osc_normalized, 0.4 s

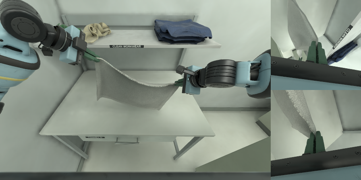R 522 -215 1098, 67 19 -72, 74 -16 65, 3. L 529 165 1230, 56 -45 -70, 76 -6 65, 3. Base. Head 0 43. Camera 137 0 1414, 73 0 -68, 0 -100 0

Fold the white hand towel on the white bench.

[-0.023, -0.032, 0.183, -0.136, 0.014, 0.067, 1.00, -0.050, 0.118, -0.255, -0.078, -0.003, 0.010, 1.00, 0.000, 0.000, 0.000, 0.000, 0.000]
